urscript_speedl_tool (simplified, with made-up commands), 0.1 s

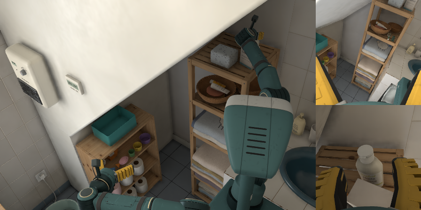R 402 850 1448, 40 40 82, 90 0 -44, 56. L -235 951 751, 35 23 91, 94 -10 -33, 87. Camera 2418, -6 66 75, 100 9 0

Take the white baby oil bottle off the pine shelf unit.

right: speedl(in_tool([0.005, -0.011, 0.165, 0.02, -0.37, -0.04]), a=5)
right: rq_move(95)
left: speedl(in_tool([0.000, 0.000, 0.001, 0.00, 0.00, 0.00]), a=5)
left: rq_move(1)
